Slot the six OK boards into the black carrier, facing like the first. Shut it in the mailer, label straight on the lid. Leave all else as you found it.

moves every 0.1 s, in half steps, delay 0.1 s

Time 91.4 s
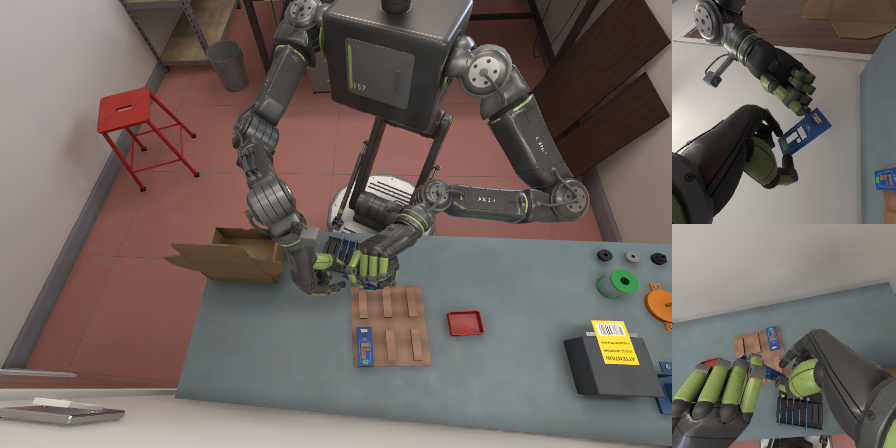C562 R491652301569571511462549422005t515533625i515561626m506544574r491540566l479539560e438636381 L502650292483547414581556515018t517477607i517431608m506457569r490459561l478460555e605655343

R508506504
R501500502
hold
hold
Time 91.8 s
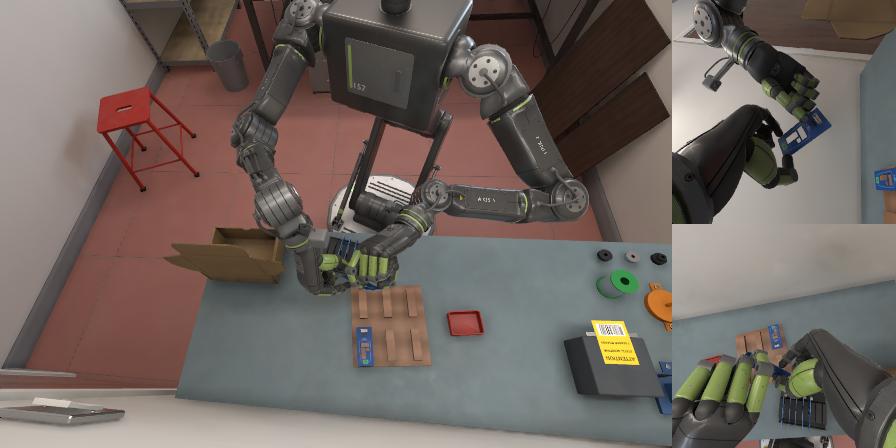C562 R492654301569571511462549421005t515533625i515561626m506544574r491540566l479539560e438635381 L502650292483547414581556515018t517477607i517431608m506457569r490459561l478460555e604655343

Rt500505500i501494500
hold
Rt500505500i501493500
Rt500505500i501494499
Rt500505500
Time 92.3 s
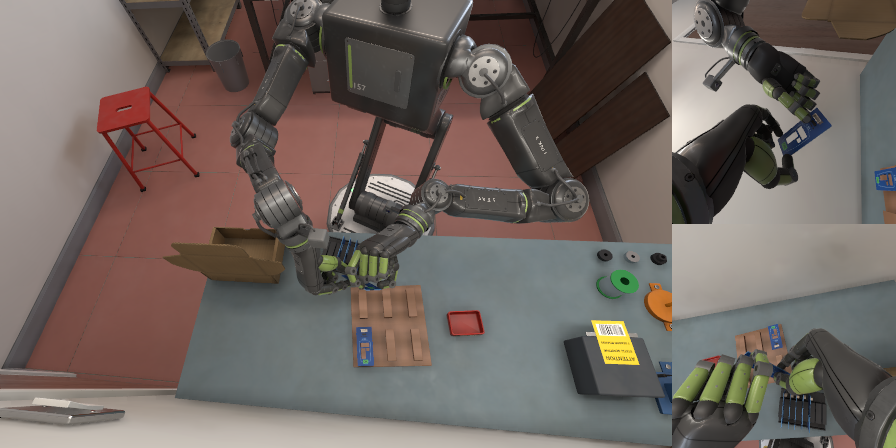C562 R492654301569571511462549421000t515538625i516555626m506544574r491540566l479539560e438635381 L502650292483547414581556515018t517477607i517431608m506457569r490459561l478460555e605655343

Rt500501499
Rt501505498i501493498m500500499r500500499l500500499
Rt501509496i502488496m500500497r500500497l500500497
Rt501511496i502487495l501500497
